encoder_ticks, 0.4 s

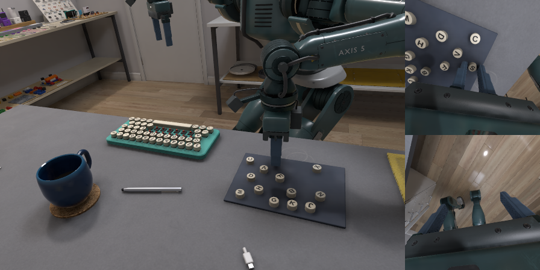R joints 108 46 -88 116 -72 98 -109, 382 -166 186, 0 0 -100, 0 -100 0, 110. L joints 104 90 -112 119 86 -83 -11, 338 410 24, -1 0 -100, -65 -76 0, 23. Torso joints 251. Base. Camera 647 794 385, -30 -80 -52, -91 41 -10
3274,2576,1049,3365,1226,3164,807,110,3228,3067,768,3402,3025,1106,1923,23,251,0,0,2048

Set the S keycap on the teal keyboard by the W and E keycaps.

3274,2576,1049,3366,1226,3164,807,110,3228,3067,769,3402,3025,1106,1929,0,251,0,0,2048
